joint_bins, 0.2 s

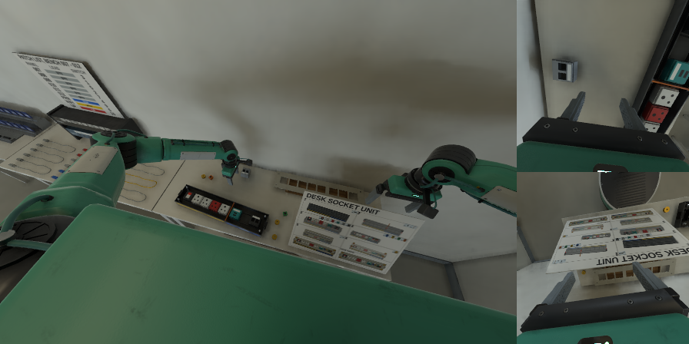R joints 86 70 -100 125 -99 80 -125, 449 -332 343, -1 0 -100, 0 100 0, 110. L joints 61 41 -98 84 69 -62 135, 572 264 94, -1 0 -100, -100 8 1, 66. Torso joints 876. Base. Head 14 55. Camera 126 17 856, 55 14 -82, 24 -97 0

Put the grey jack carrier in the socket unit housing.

128 128 128 128 128 128 128 255 129 105 136 90 139 124 111 153 128 128 128 128 128 128
